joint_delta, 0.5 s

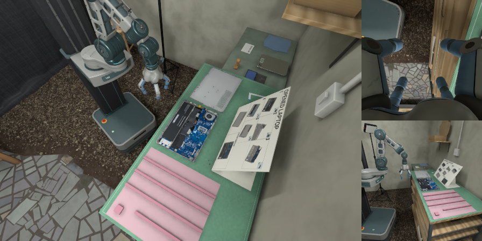R joints -21 3 -1 140 0 41 43, 451 131 86, 0 0 -100, 90 -43 0, 102, tips 0 -61 157, 60 0 158, 0 60 158, -60 0 157. Torso joints 583. Base. Camera 1008 -216 797, -37 37 -85, 69 72 2

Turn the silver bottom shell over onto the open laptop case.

R500500500500500501500501t500500500i500500500m500500500r499500500 B485500502
